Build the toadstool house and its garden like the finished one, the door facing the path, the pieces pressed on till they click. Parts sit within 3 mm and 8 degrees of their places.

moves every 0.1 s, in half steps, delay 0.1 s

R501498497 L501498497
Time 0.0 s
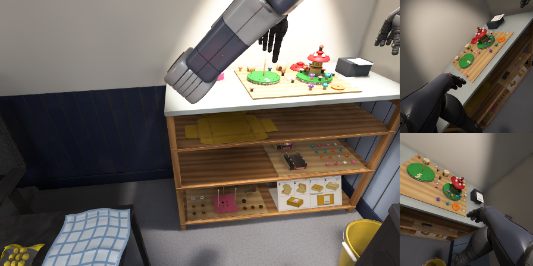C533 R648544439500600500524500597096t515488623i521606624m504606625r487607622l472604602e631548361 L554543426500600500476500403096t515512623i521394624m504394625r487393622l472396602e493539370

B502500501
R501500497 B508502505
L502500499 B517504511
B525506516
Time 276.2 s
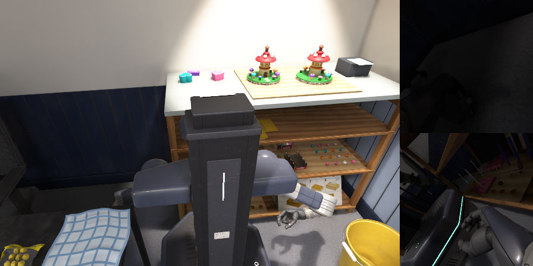C533 R601766432430518431435522572024t515527624i524566626m506566626r490540566l479539559e624697409 L347818494492600496589505455015t515474624i515433625m506456574r490460566l479461560e402712438

L500504500
L500504500
L500500500
hold
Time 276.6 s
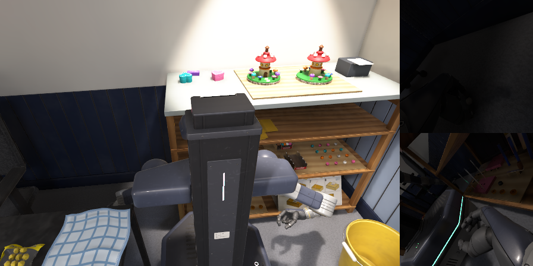C533 R601766432430518431435522572024t515527624i524566626m506566626r490540566l479539559e624697409 L347819495492600496589505455015t514475624i515433625m506456574r490460566l479461560e403713439

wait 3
Lt501499500
L502500499502500499500
L502500499501500497500t501499501
L500500500499500496500
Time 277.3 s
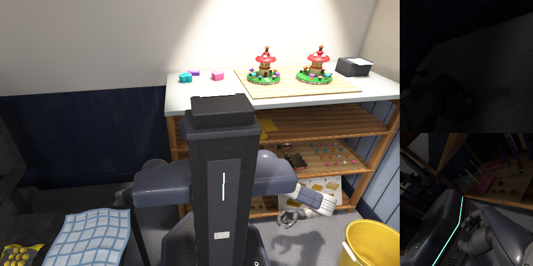C533 R601766432430518431435522572024t515527624i524566626m506566626r490540566l479539559e624697409 L347819494493600496589505455014t515474624i515433625m506456574r490460566l479461560e403713438

hold
Lt501501500
hold
Lt500494499i500504500
Lt500494500
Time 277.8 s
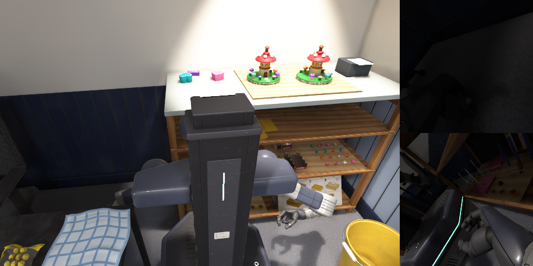C533 R601766432430518431435522572024t515527624i524566626m506566626r490540566l479539559e624697409 L347819494495600496589503455014t515473625i515433625m506456574r490460566l479461560e403713438

Li500505500
Lt500495500i500505500
Lt501494499i501505500
Lt501493499i501505500
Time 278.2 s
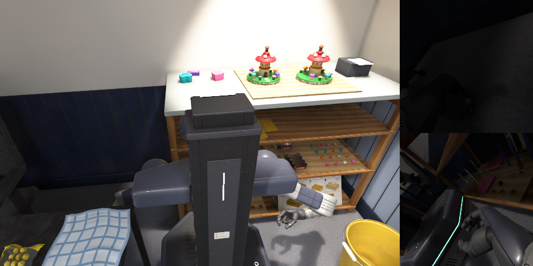C533 R601766432430518431435522572024t515527624i524566626m506566626r490540566l479539559e624697409 L348818495495600496589503455008t514470625i515438625m506456574r490460566l479461560e403713438

Lt501493499i501505500
Lt500496499i500504499
Lt501492497i501508497m500500497r500500497l501500498
hold
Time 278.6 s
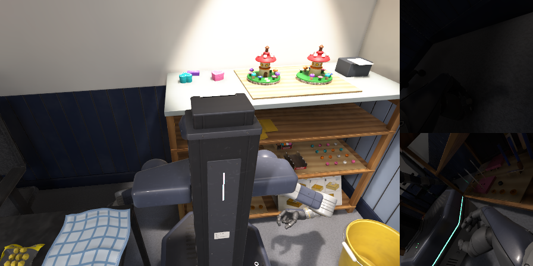C533 R601766432430518431435522572024t515527624i524566626m506566626r490540566l479539559e624697409 L347818495495600496589503455004t515467625i516440626m506456574r490460566l479461560e403713438

Lt501490497i501508497m500500497r500500497l501500497
L500496500t501490498i501508498m500500497r500500497l501500497
L500492500m500500497r500500497
L500486500
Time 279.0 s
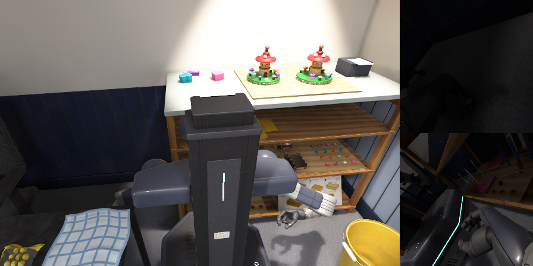C533 R601766432430518431435522572024t515527624i524566626m506566626r490540566l479539559e624697409 L347818494495600496589503455003t515467624i516441625m506456571r490460563l479461557e403713438

L500482500m500500497r500500497l500500498
L500480500
L500478500
L500476500m500500497r500499498l500499499
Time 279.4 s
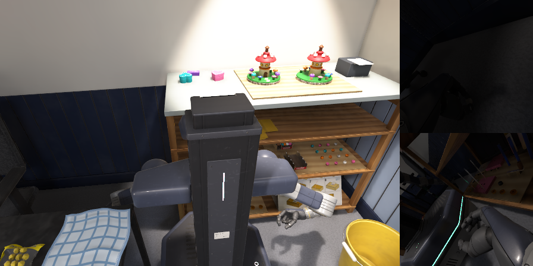C533 R601766432430518431435522572024t515527624i524566626m506566626r490540566l479539559e624697409 L347815495494600496590503456003t515466625i516440626m506456568r490460560l479461554e399710434

L502482499499500498500
L500490500
Lt500492498r500498499l500499499
hold
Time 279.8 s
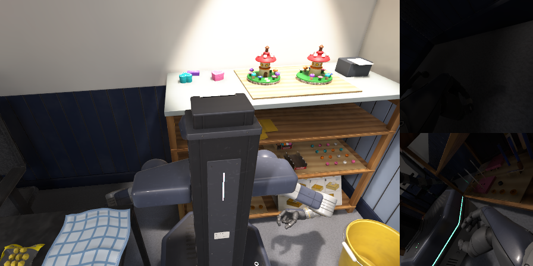C533 R601766432430518431435522572024t515527624i524566626m506566626r490540566l479539559e624697409 L347811495495600495589502455003t515466625i516440626m507455565r490459558l479460553e395708432

hold
hold
hold
hold
L499500498
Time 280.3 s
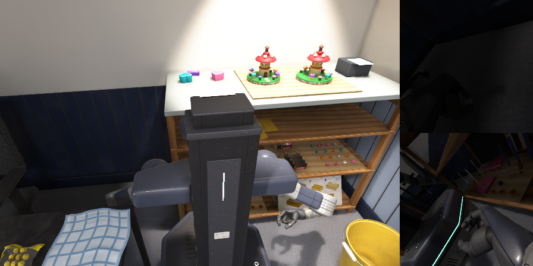C533 R601766432430518431435522572024t515527624i524566626m506566626r490540566l479539559e624697409 L347811494495600495589502455003t514467625i516441626m507456565r490458557l478459552e395708432

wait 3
R500496500 L500496500
R500490500e500490500 L500488500e499488503
R500480500e498480501 L500480500e501478504
R500474500e499474503 L500472500e502472503
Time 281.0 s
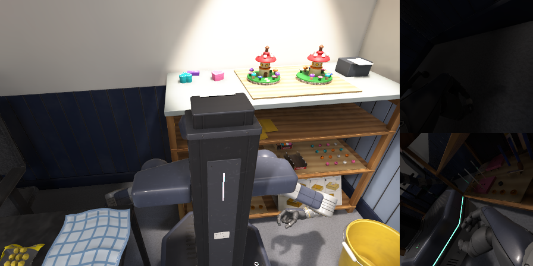C533 R601765432430518431435522572024t515527624i524566626m506566626r490540566l479539559e624696409 L347810494495600495590502455003t514467625i516441626m507456565r490458557l478459552e395706432

R499466498e498466501 L500466500e501466502
R499458498e500460500 L500458500e500460500
R500452500e501454497 L500452500e495454496
R500450500e503454493 L500448500e493454493
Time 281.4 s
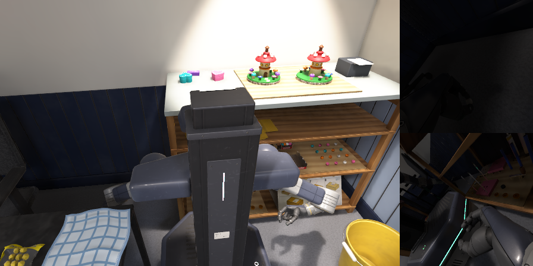C533 R600757432430518431434522572024t515527624i524566626m506566626r490540566l479539559e624689409 L347803494495600495589502455003t514467625i516441626m507456565r490458557l478459552e395699432

R502452499e501456494 L500450500e494456494
R502458499e500458500 L500456500e499458498
R500460500e499460503 L500460500e501460502
R500460500e500460500 L502460499t502491497e501460502
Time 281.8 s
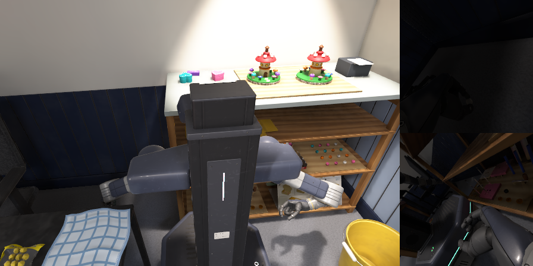C533 R601746432430518431435522572024t515527624i524566626m506566626r490540566l479539559e624679408 L347792494495600495589502455003t514467625i516441626m507456565r490458557l478459552e394689431

R499458498e500460500 L502460499e500460500
R499462498e500462500 L500460500e501462502
R500464500e499464503 L500462500e501464502
R500464500e499464503 L500464500e501464502
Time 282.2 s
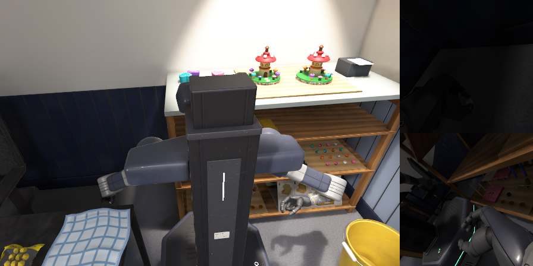C533 R601737432430518431435522572024t515527624i524566626m506566626r490540566l479539559e624670408 L347783495495600495590502455003t515466624i516441626m507456565r490458557l478459552e394680431

R500462500e500462500 L500464500e501464502
R500462500e500462500 L500462500e500464500
R500462500e500464500 L499462498e500462500
R499464498e498464501 L499462498e500462500
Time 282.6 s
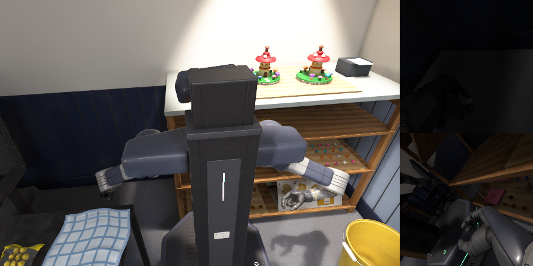C533 R601729432430518431435522572024t515527624i524566626m506566626r490540566l479539559e624661408 L347775495495600495589502455003t515466624i516441626m507456565r490458557l478459552e394671431

R499464498e498464501 L500462500e503462501
R502460499e500460500 L502460499e500462500
R502460499e501460502 L500460500e500462500
R499460498e500462500 L499460498e500462500
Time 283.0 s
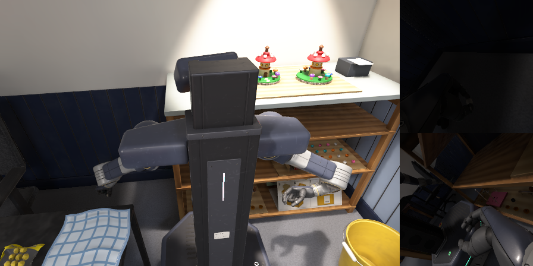C533 R601721432430518431435522572024t515527624i524566626m506566626r490540566l479539559e624653408 L347766495495600495589502455003t515466624i516441626m507456565r490458557l478459552e394663431

R500460500e500460500 L500458500t500492498i501509497e500460500
R500460500e500460500 L500458500e500460500
R500462500e500462500 L500460500e501462502
R499462498e498462501 L502464499e501462502
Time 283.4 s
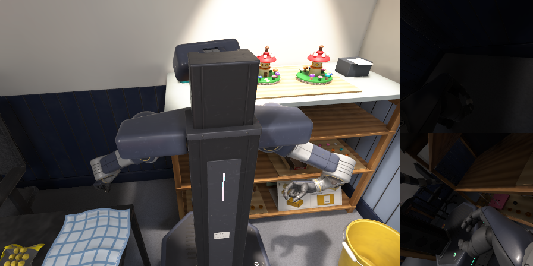C533 R601712432430518431435522572024t515527624i524566626m506566626r490540566l479539559e624644408 L347757495495600495589502455003t515467625i516441626m507456565r490458557l478459552e394654431

R499462498e498462501 L502462499e501462502
R502460499e500460500 L500460500e500460500
R502460499e500462500 L499460498e500462500
R500462500e498462501 L500460500e501462502
